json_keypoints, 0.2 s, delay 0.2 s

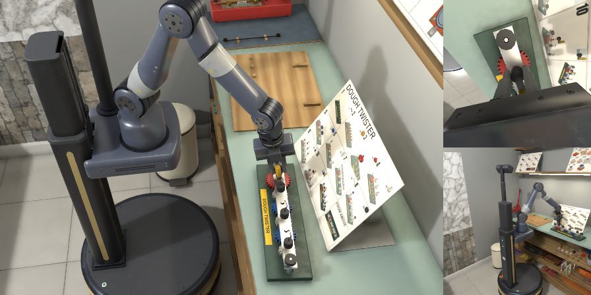R 458 -230 88, 19 -2 -98, 98 -10 19, 24. Base. Camera 192 -1176 1162, 7 70 -71, 99 -12 -2
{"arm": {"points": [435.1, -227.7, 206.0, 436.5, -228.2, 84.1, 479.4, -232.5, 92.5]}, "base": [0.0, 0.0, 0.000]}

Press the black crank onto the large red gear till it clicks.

{"arm": {"points": [460.2, -230.3, 206.9, 450.4, -229.1, 86.9, 470.4, -231.1, 86.9]}, "base": [0.0, 0.1, 0.000]}
